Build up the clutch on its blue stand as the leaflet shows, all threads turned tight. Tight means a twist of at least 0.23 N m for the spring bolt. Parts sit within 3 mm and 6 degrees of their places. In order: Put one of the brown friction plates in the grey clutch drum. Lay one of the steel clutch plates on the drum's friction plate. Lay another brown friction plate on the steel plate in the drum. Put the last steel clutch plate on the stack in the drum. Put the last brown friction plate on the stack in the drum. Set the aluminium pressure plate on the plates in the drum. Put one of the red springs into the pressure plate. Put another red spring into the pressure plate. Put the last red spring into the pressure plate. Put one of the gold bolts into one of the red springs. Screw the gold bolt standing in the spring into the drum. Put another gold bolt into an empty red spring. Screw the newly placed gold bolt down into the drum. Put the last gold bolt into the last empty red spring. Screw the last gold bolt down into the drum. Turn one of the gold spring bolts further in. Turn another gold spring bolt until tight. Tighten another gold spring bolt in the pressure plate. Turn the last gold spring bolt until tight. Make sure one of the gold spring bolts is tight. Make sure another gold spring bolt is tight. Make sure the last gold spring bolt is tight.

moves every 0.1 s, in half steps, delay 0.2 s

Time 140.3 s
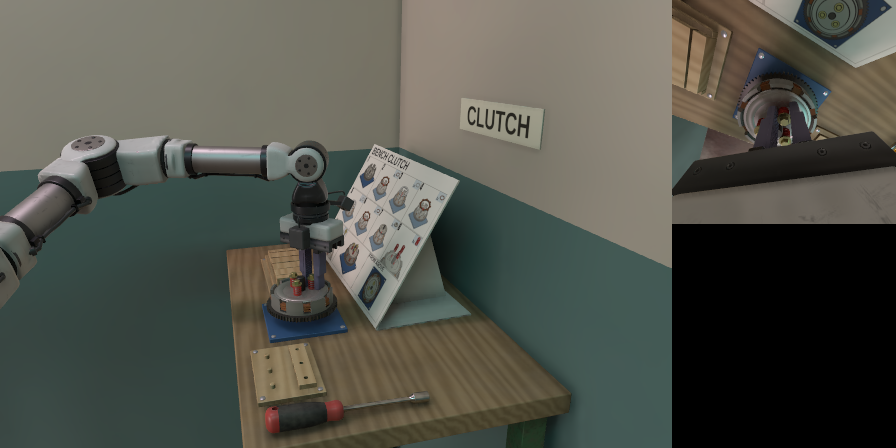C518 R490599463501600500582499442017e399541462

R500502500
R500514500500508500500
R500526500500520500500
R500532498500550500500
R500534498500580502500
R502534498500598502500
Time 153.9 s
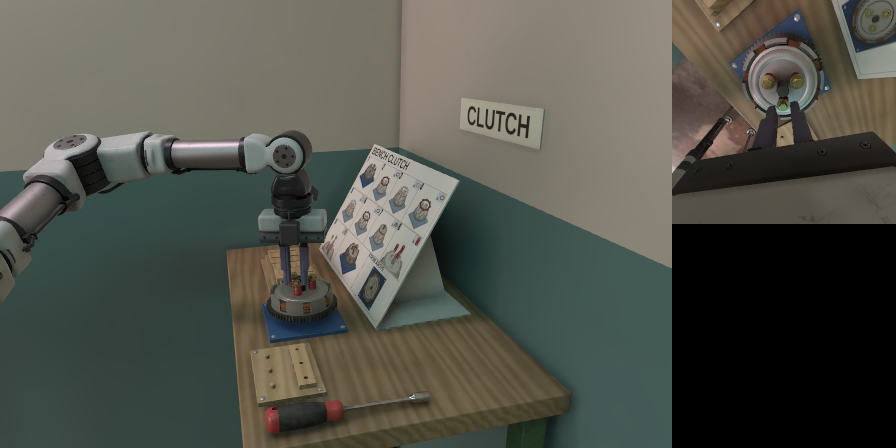C518 R483593455501600501599499490019e392540462

R526498528500580500500
R532500533500592500500
R528504528500582500500
R521506520500562500500
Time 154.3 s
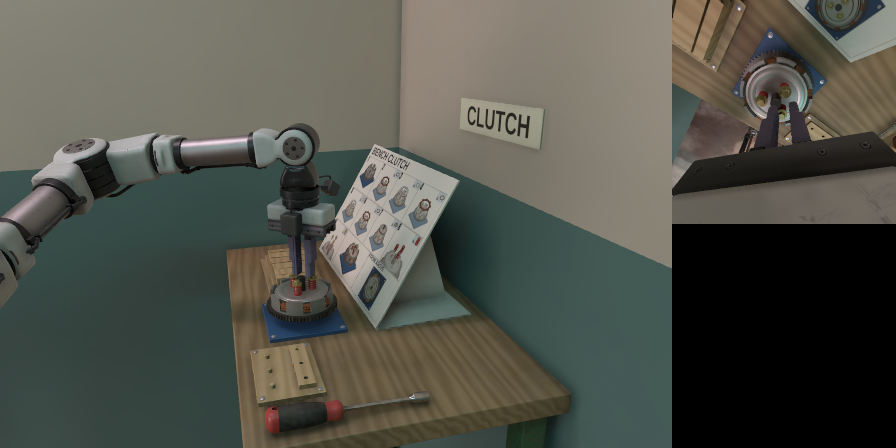C518 R486591459501600500590499456016e395542463

R511506511502536500500
R504508504
R500512500
R500516500500498500484
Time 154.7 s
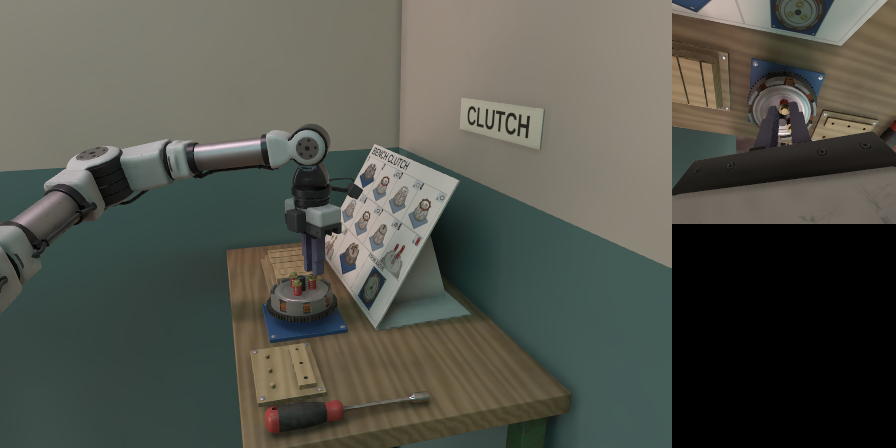C518 R491592464500600501560500420016e400545463

R500512500
hold
hold
R500506500
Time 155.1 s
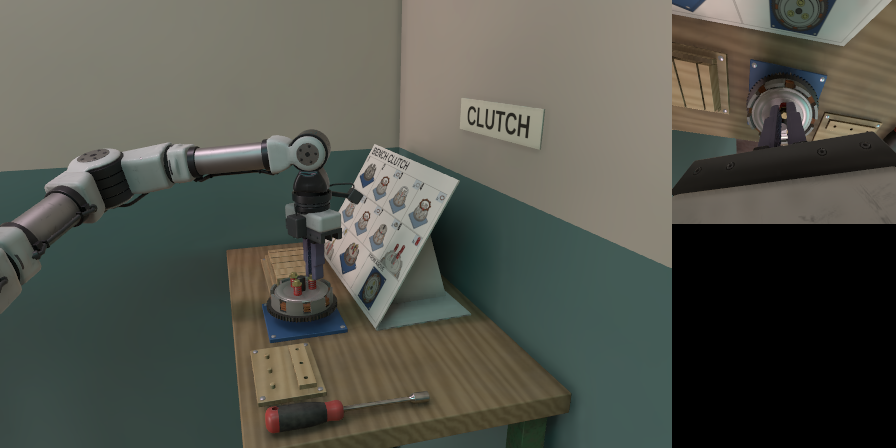C518 R491594464500600501560500420009e400547463

R500522500
R500538500500504500500
R500542500498520500500
R500542498498538502500
R500542498500548504500
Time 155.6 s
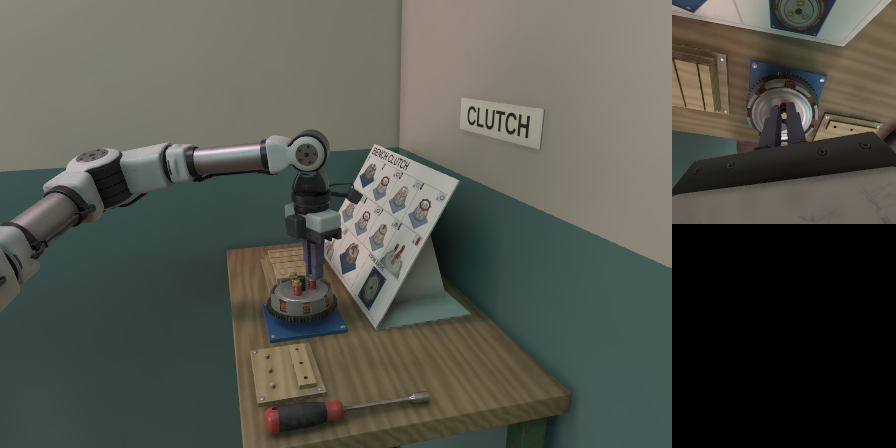C518 R491594464501600501560500420009e400547463

R500538498500548502500
R500522500498532502500
R500504500498514502510
R500500500500504502509
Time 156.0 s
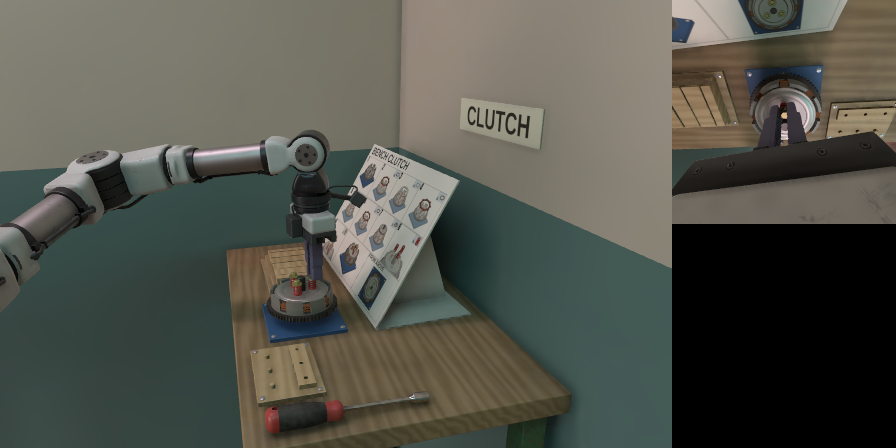C518 R491594463501600501538501408010e400548463

R500498500
hold
hold
hold
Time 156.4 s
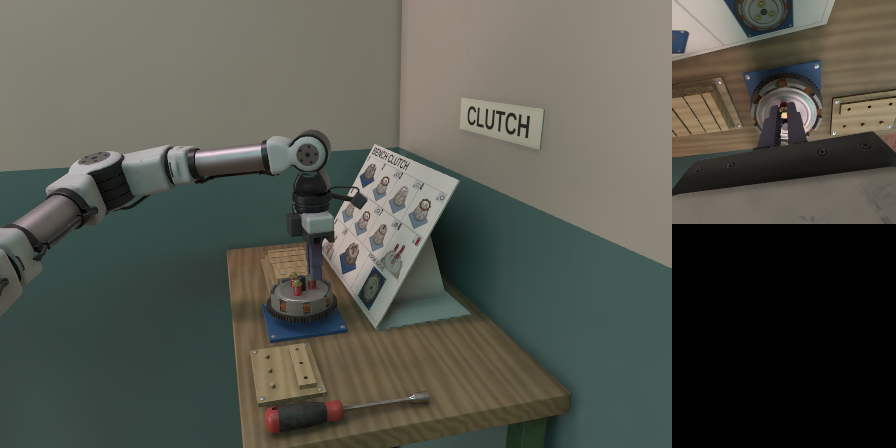C518 R491594463500600501529501404016e400548463

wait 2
R500490500
R496482502500506500497
R477482506500540500500
R455492513500574500500
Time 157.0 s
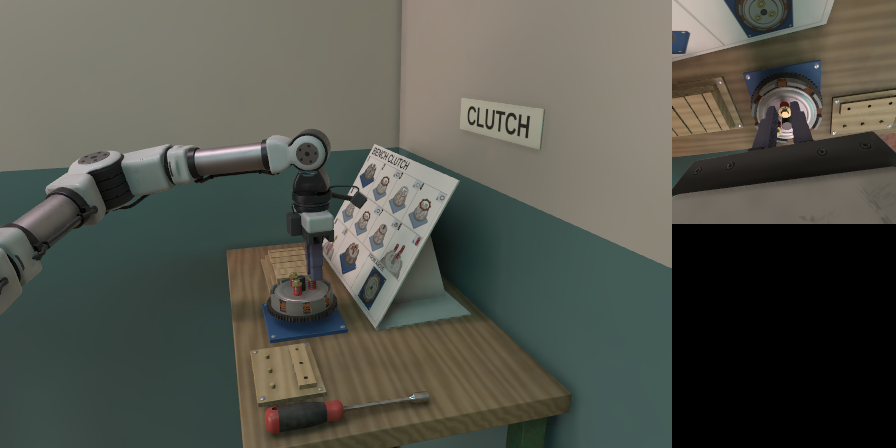C518 R491594463500600501529501404019e400547463

R447500514498586500500
R453504510498578500500
R473508506500548500500e479518506
R492508503
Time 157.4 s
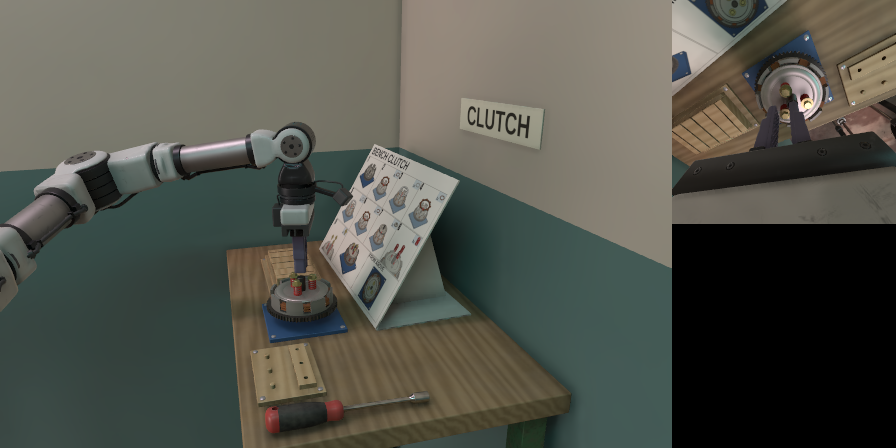C518 R484591465501600501494501400016e393548465

R500514500500502502500
R500516500500500502484
R500512500
hold
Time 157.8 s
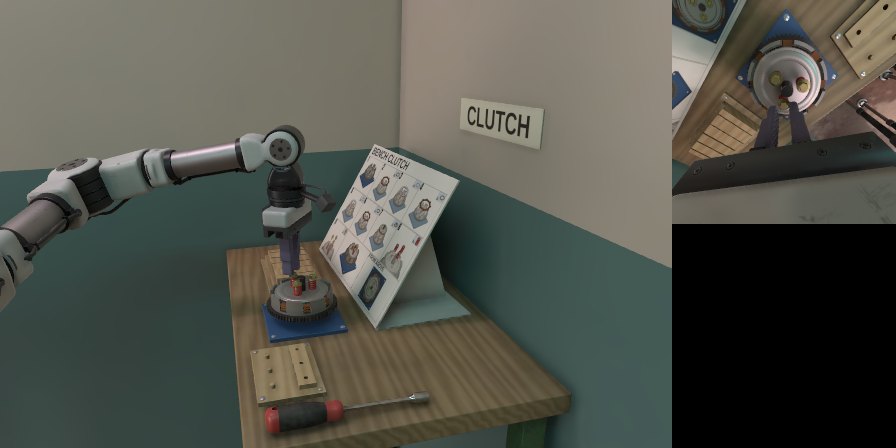C518 R480593466501600501466501406016e390551465

R500502500
hold
hold
R500504500
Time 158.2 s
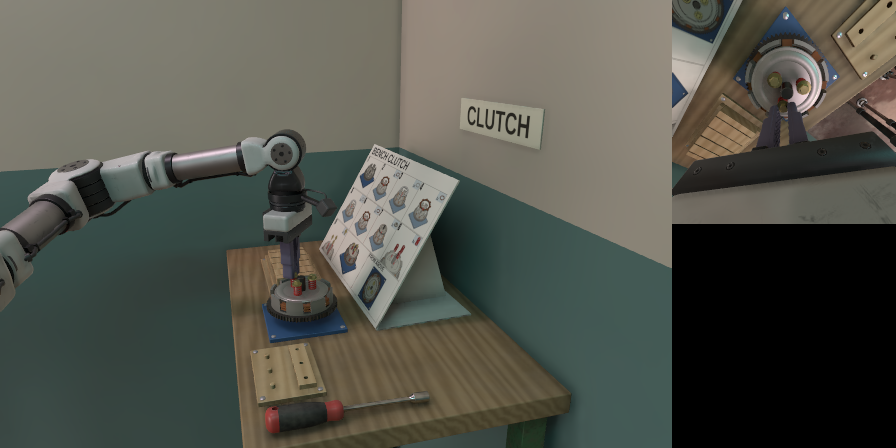C518 R480594466500600500466501406012e390551466

R500522500
R500538500500502500500
R500542502500520500500
R502542502498538504500
R502542502498548504500
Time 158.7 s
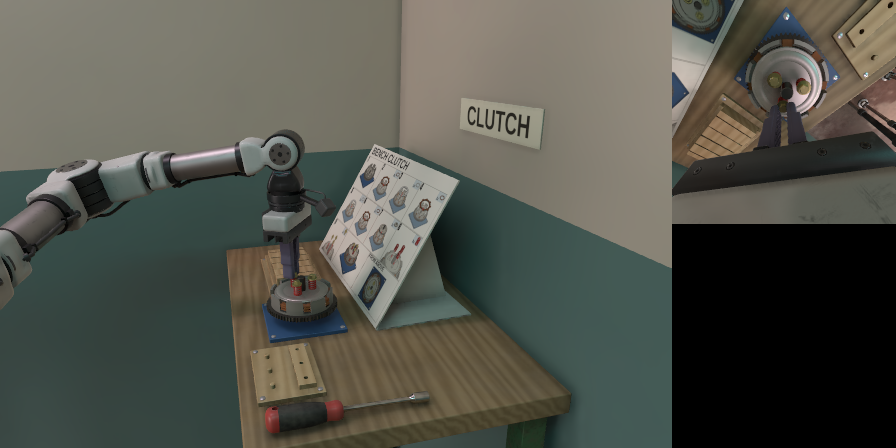C518 R480594466502600501465502406010e390552466

R502538502500546504500
R500522502500530504500
R500504502500514504510
R500500502500504502508
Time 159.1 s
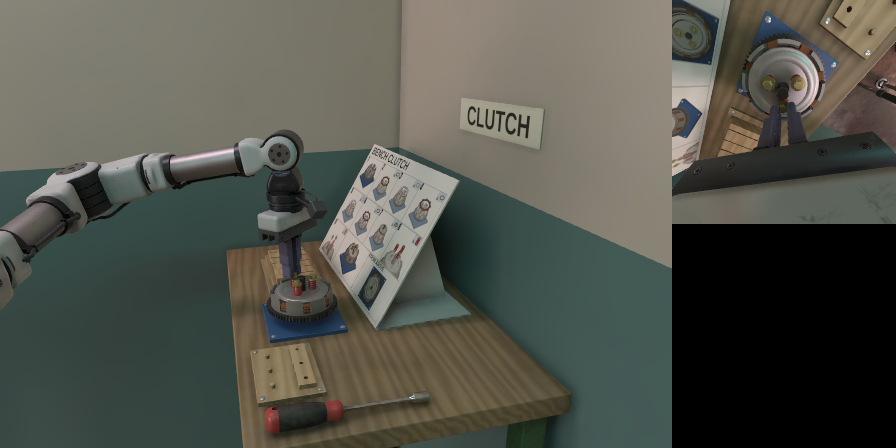C518 R480594466502600501443502418010e390553466

R500498502
R500498502500500500500
hold
hold
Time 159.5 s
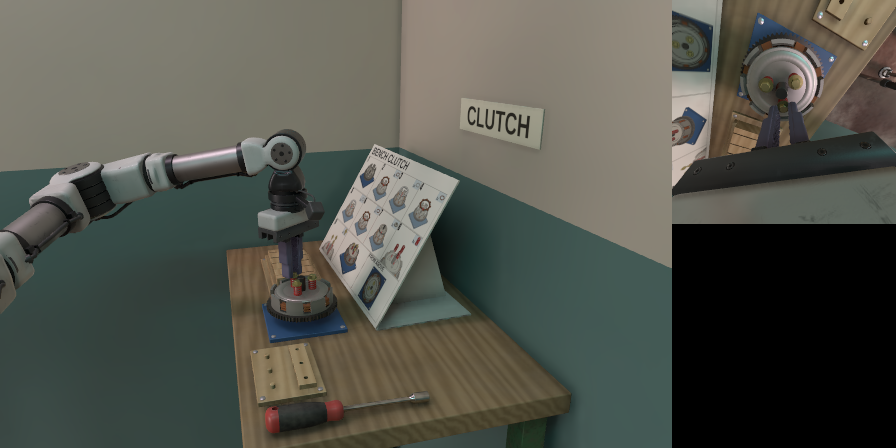C518 R480594466501600501436501423013e390553466

hold
hold
hold
R500510496500466500506
R500520494500432500504
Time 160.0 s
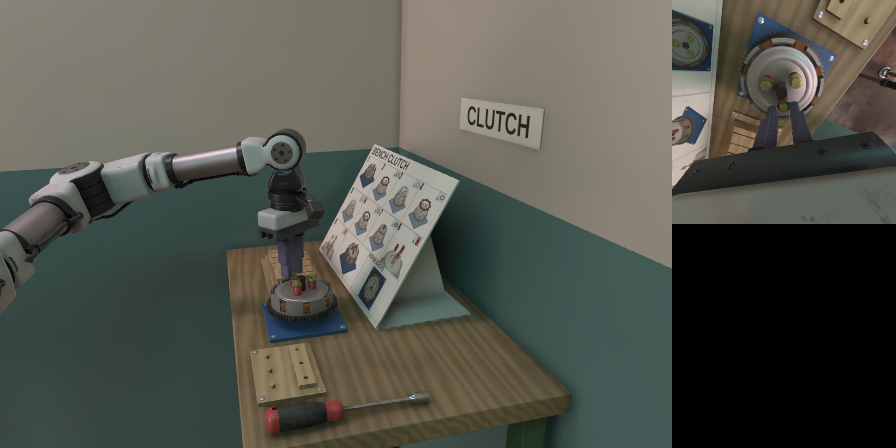C518 R480594467501600501436501423018e390552466

R500528494500418500500
R502536496498422502482
R502524500498450500500
R500502500500480500500
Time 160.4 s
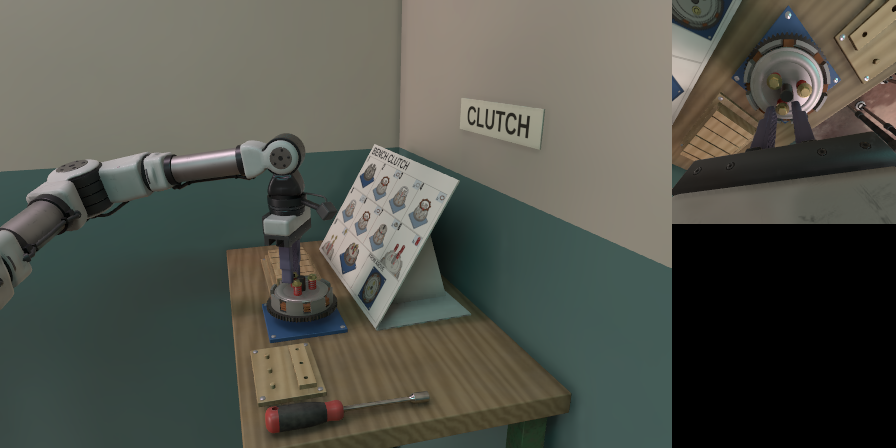C518 R480598466501600501476501403024e390552466

hold
R500500500500502500500
R500512500500508500500
R500524500500520500500
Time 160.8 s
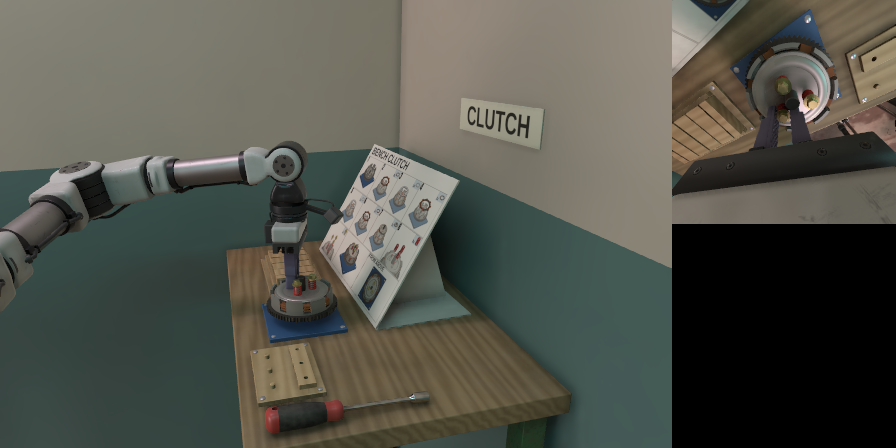C518 R480599466500600500491500400017e390552466

R500532500500552500500
R500534502500580502500
R500534502500598502500
R500536502500604500500
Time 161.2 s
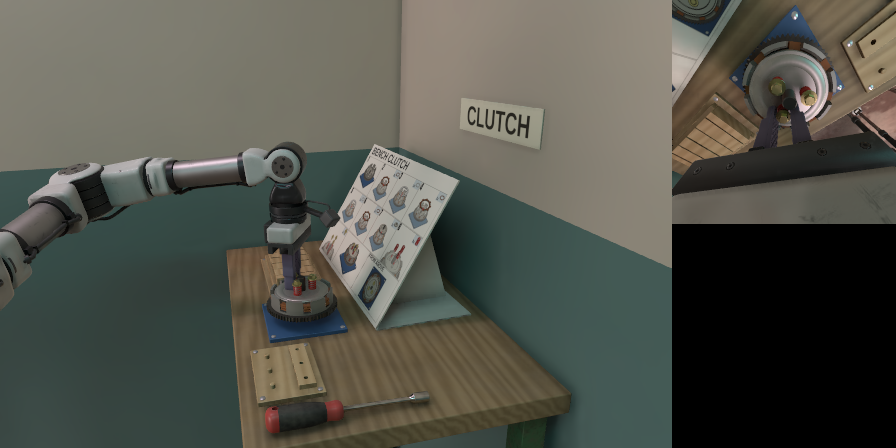C518 R480600466501600501475501403017e390553466

R500534502500606500500
R500536502500606500500
R502534502500602500500
R502532504500588500500
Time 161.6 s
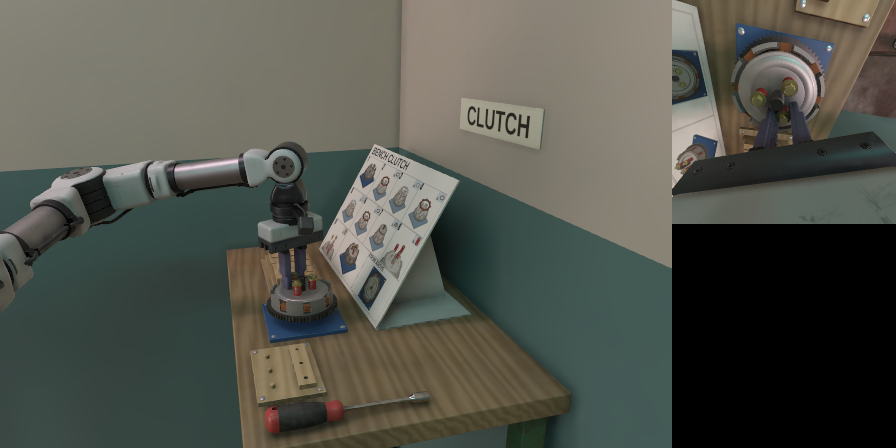C518 R481600466501600500413501450017e391555466

R500516506500556500500e502516502
R500500504500524500510e498510502
R500496502500510500507
R500494502
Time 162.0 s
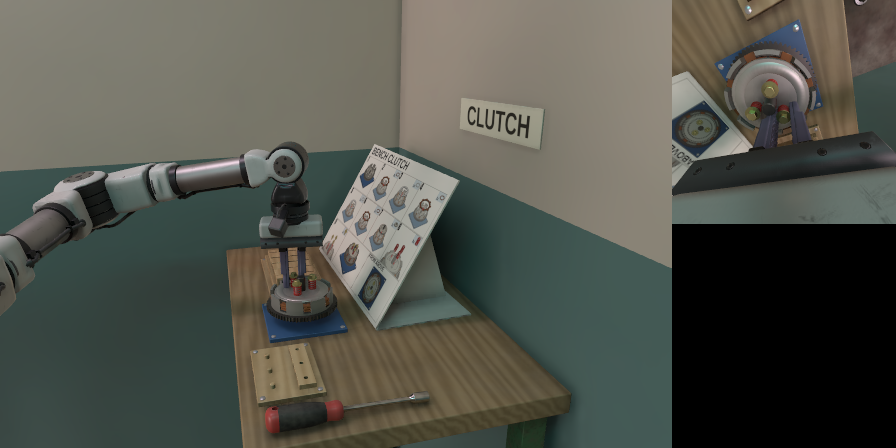C518 R481600466500600500400501496017e391557466

hold
R500496500
R500500500500500500500
hold
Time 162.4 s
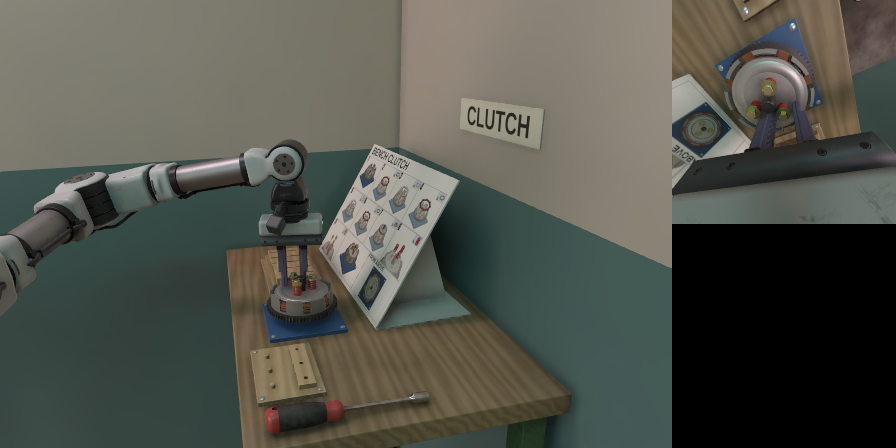C518 R481599466501600500400501499024e391557466

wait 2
R500498500500472500500
R500494498500442500500
R498488498500420500500
R496486500500410500500
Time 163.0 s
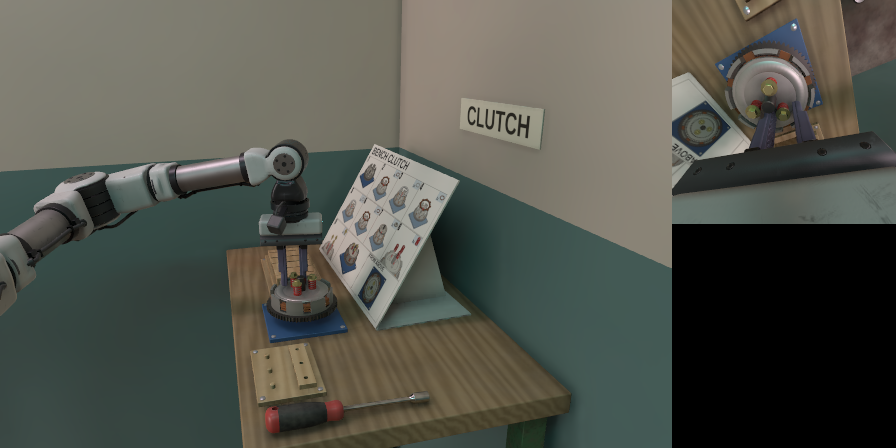C518 R481599466501600500400501492024e391557466

R496488500500404500500
R496488500500406500500
R498488498500414500500
R498490500500428500492
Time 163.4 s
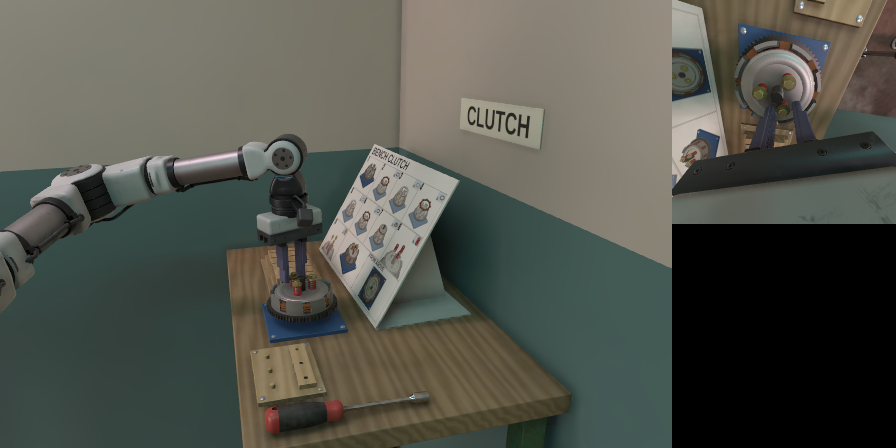C518 R480596466500600501419501442024e390553466

R498494500500456500500
hold
R500500500
hold
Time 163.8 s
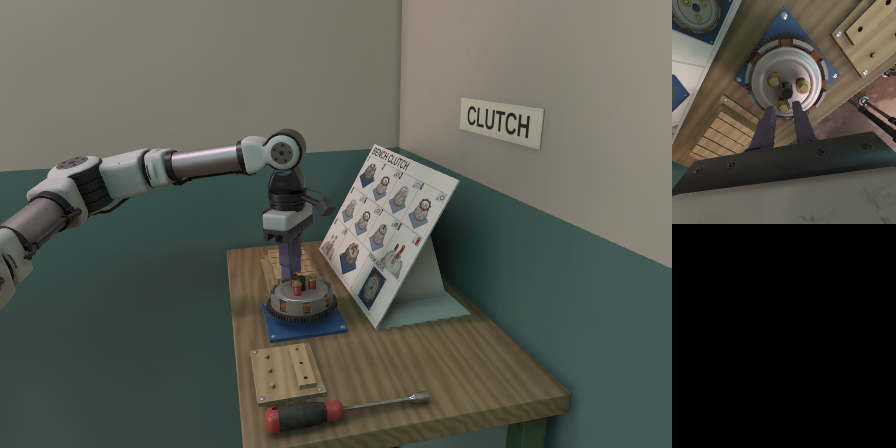C518 R480594466500600501465501406024e390550465

hold
hold
R500504500
R500506500500500500484
hold
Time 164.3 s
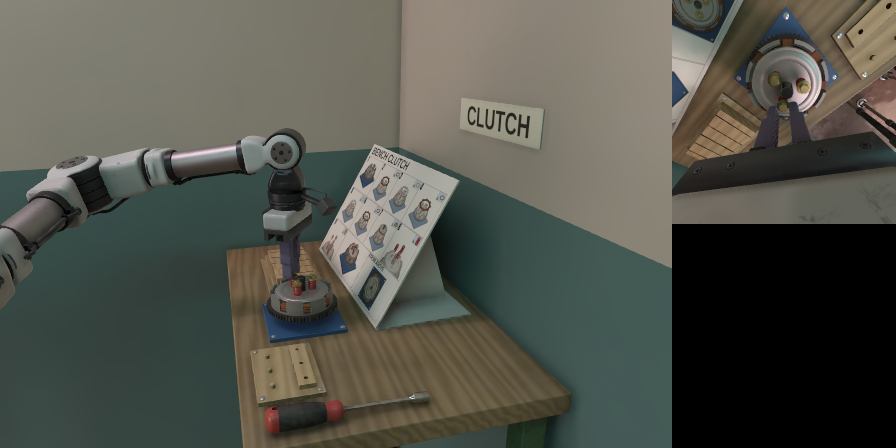C518 R480594466500600501466501406016e390550465

hold
hold
hold
hold
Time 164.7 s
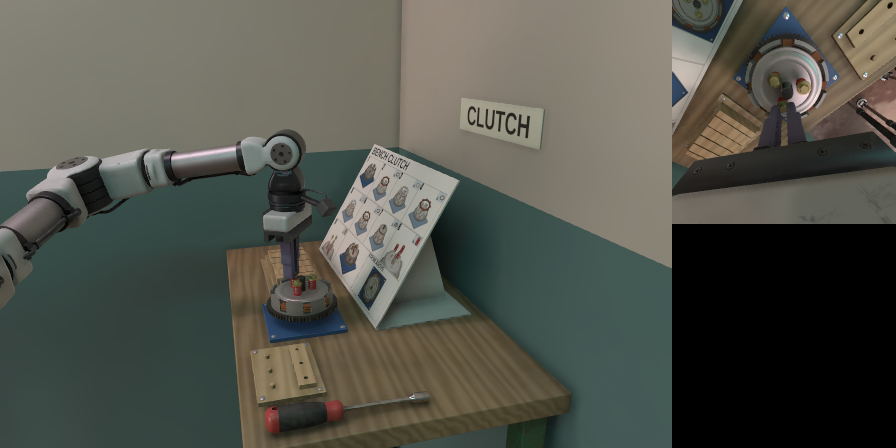C518 R480594466500600501466501406009e390550465

R500506500
R500522500
R500540500500502500500
R500542500498520500500
R502544502498538504500
R502544502500548506500
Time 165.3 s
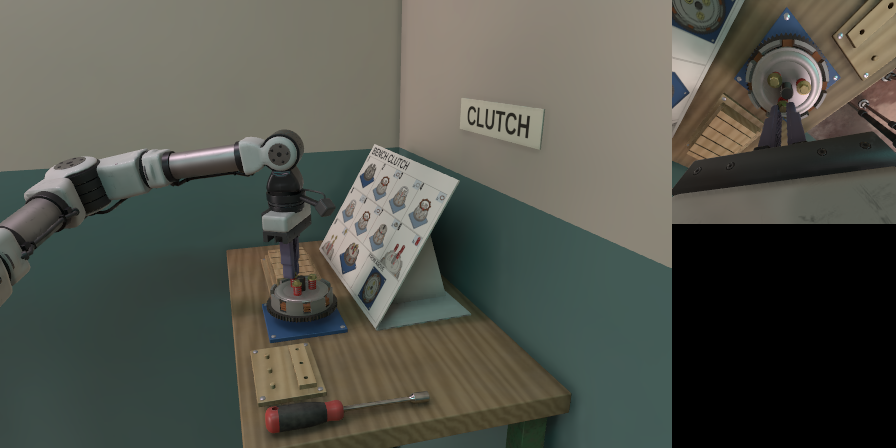C518 R480594466502600501465502406009e389550466

R502540502500548504500
R500522502500532504500
R500504502500514504510
R500500500500504502509
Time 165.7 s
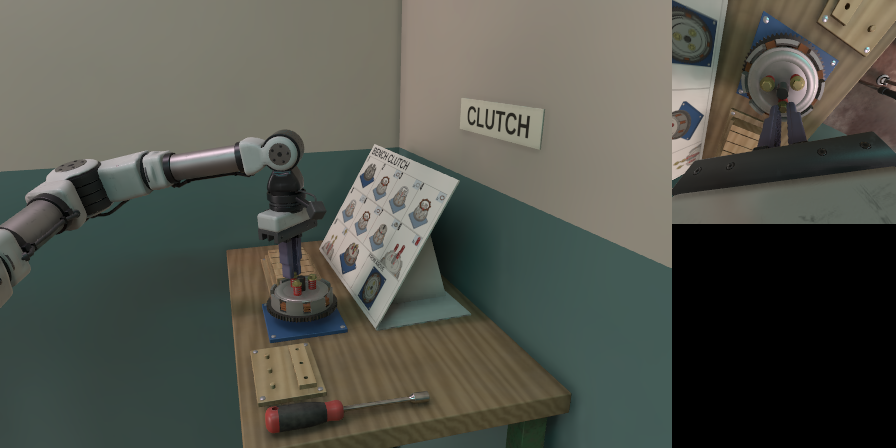C518 R480594466502600501439502421010e390552466

hold
hold
hold
hold
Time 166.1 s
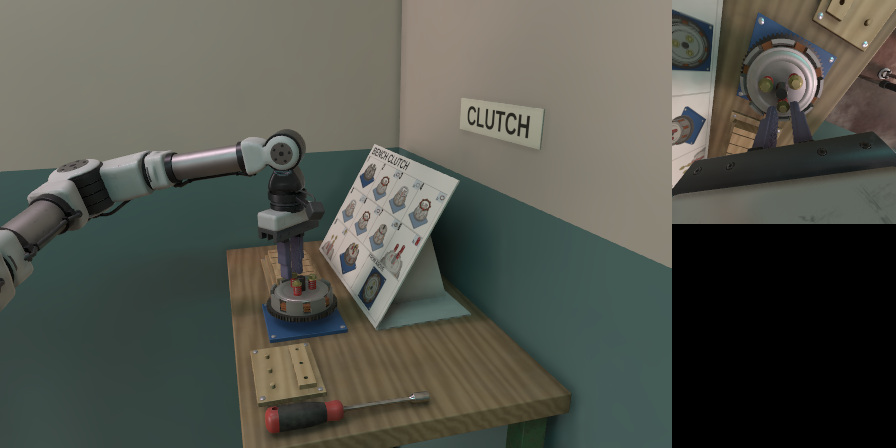C518 R480594466501600500436501423019e390551466

R500498500
hold
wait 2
R500492502
R500484500500496500505
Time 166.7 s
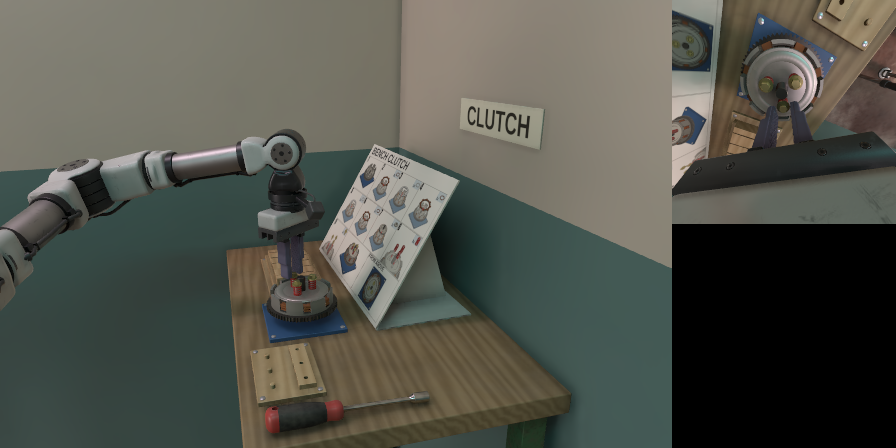C518 R480594466501600501436501423019e390551466

R500484496500474500500
R503492492500448502500
R503498490500422502500
R503500488500406500500
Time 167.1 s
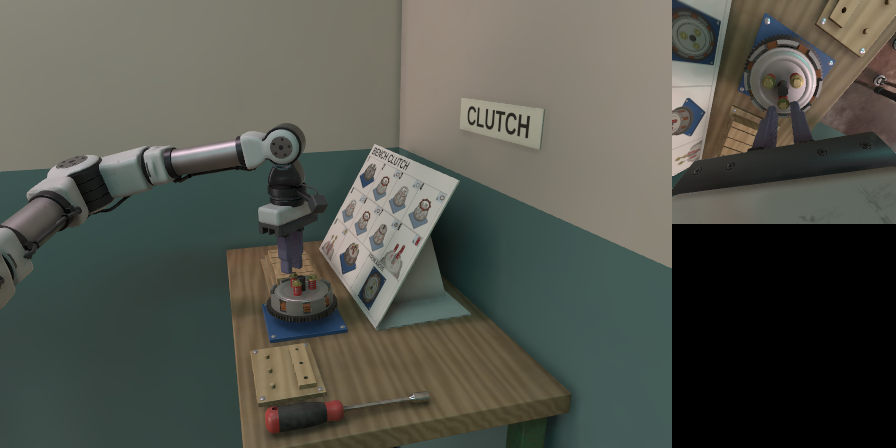C518 R480592466501600501446501416019e390550465

R503500486500398498500
R505500486500396500500
R505500486500394500500
R505500486500394500500
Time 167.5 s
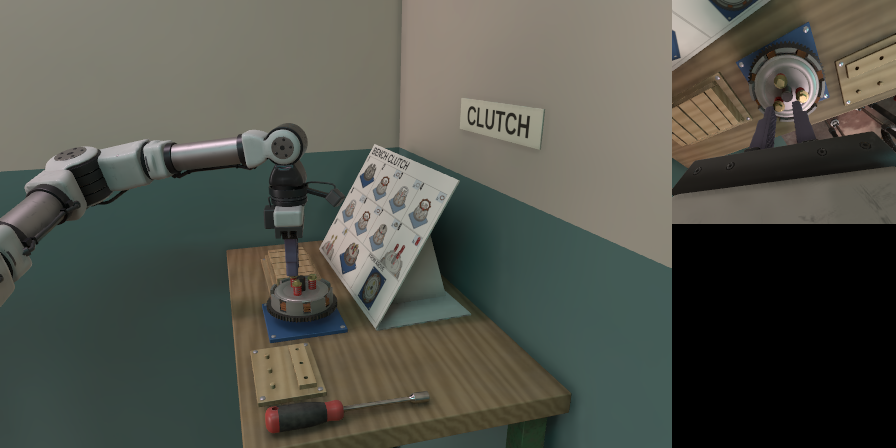C518 R481591463501600501511501401024e390546464

R503500486500396500500e500482494
R505500484500396500500e502484494
R505500486500396500500
R503500486500396500500
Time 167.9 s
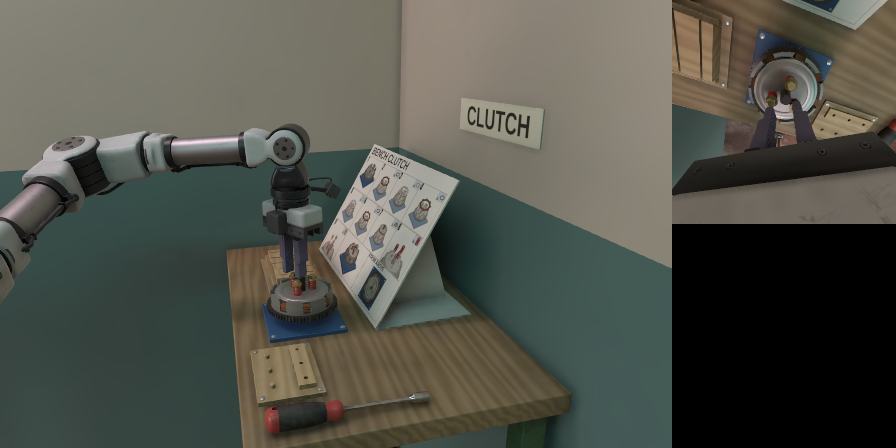C518 R482591460500600500577500436024e391541463

R503502486500396500500e502490496
R503502488500400500500e504504500
R505504490500418500500e504502500
R503504492500440500500
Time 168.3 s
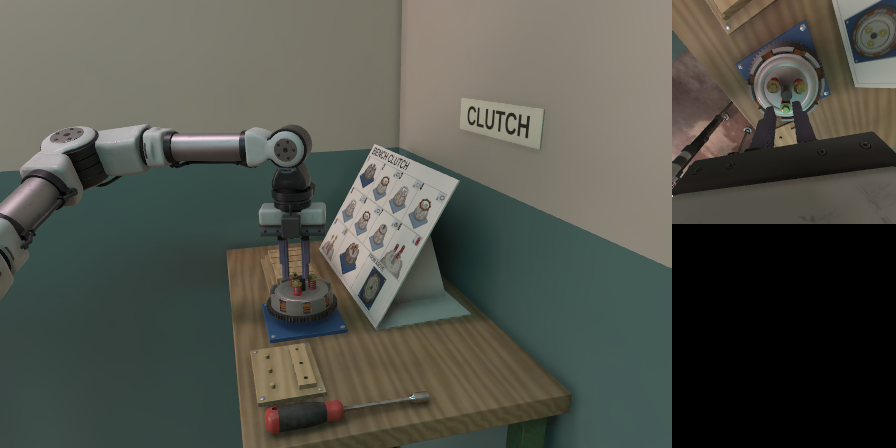C518 R482591458500600501600500497024e392537461

R500504496500466500500
R500512498
R500530500
R500544500500500500497
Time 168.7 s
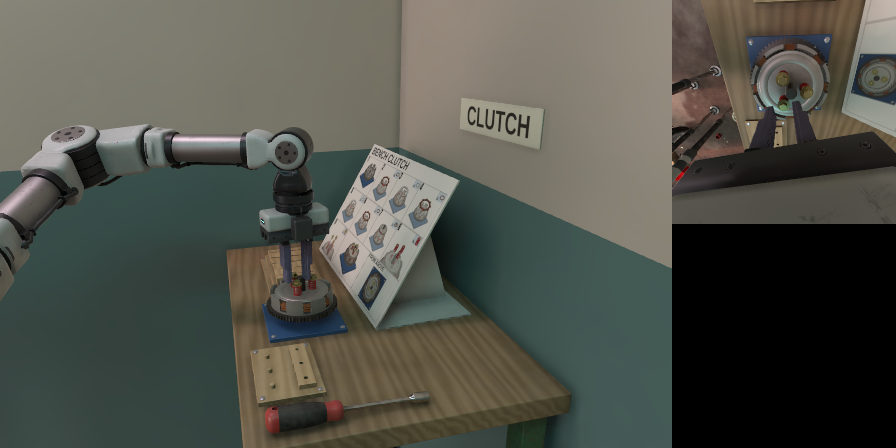C518 R483592456500600500591499541024e392537461

R500534500
R500514500500500500476
hold
hold
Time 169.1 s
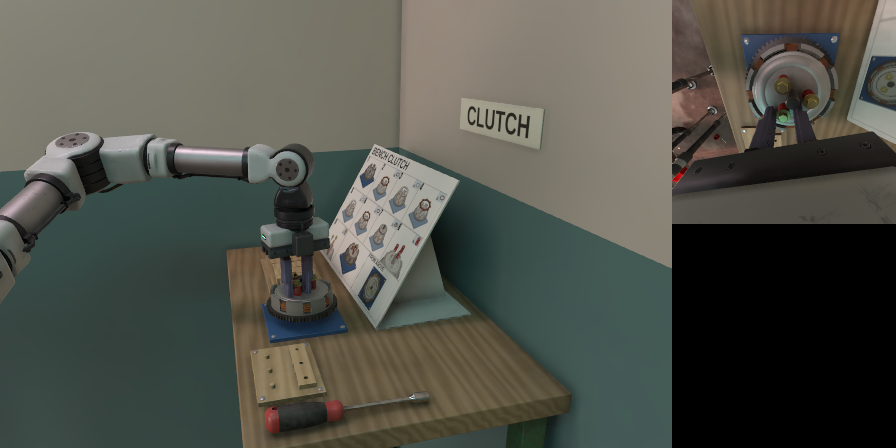C518 R483599456500600500591500542024e392539462

hold
R500502500500502500500
R500516500500508500500
R500530500500520500500
R500538500500550500500
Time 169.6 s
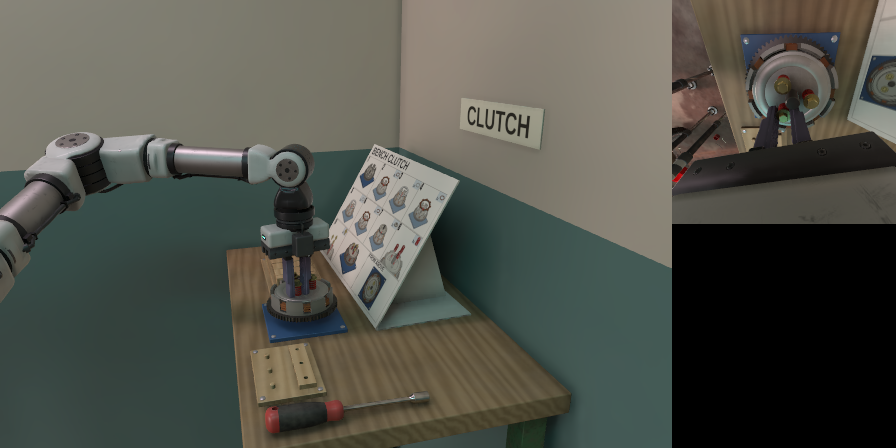C518 R483599456500600500591500542017e392540462

R498540500500580500500
R496542502500598502500
R498542504498604500500
R498542506500604500500
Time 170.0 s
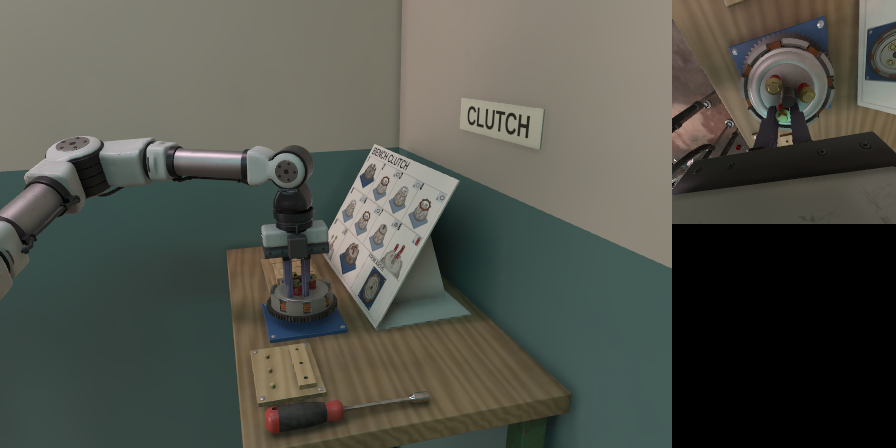C518 R483600456501600501599499511017e393542463

R499542508502604502500
R499542508500600502500
R501538508498588500500
R504520506500556500500
